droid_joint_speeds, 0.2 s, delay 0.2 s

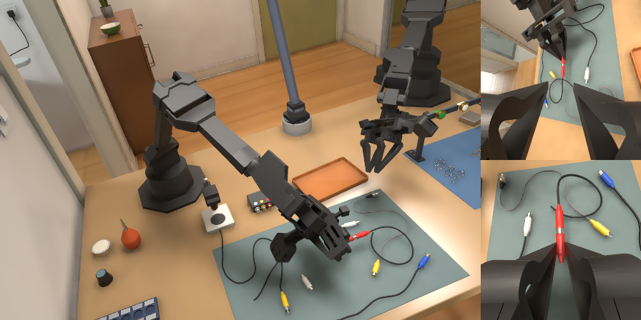R joints 22 32 84 38 56 98, 507 -178 45, 1 55 -84, 100 -8 -5, 10. L joints 53 32 68 1 33 127, 447 -55 152, 42 -59 -69, -82 8 -57, 32. Camera 914 -487 672, -77 22 -60, 38 91 -16

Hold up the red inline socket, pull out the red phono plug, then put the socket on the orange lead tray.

[-0.06, 0.33, -0.51, 0.07, 0.75, 0.43, 1.00, 0.06, 0.20, -0.28, -0.09, 0.08, 0.12, 0.52]
